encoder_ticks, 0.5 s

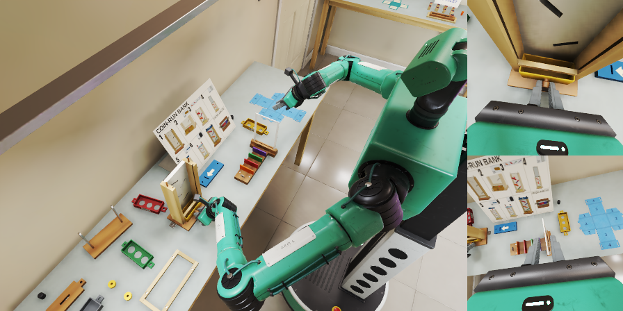R joints 61 41 -63 134 -141 103 74, 527 -152 1091, 62 0 -78, 0 -100 0, 22. L joints 57 57 -94 101 18 -46 -99, 623 330 814, 65 1 -76, 1 -100 0, 15. Torso joints 718. Base. Camera 178 753 1936, 33 -53 -78, -85 -53 -1
2740,2515,1336,3573,444,3218,2891,22,2698,2693,974,3202,2250,1525,916,15,718,0,0,2048

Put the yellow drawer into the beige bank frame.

2740,2515,1336,3573,444,3217,2891,22,2706,2681,974,3180,2265,1533,904,10,717,0,0,2048
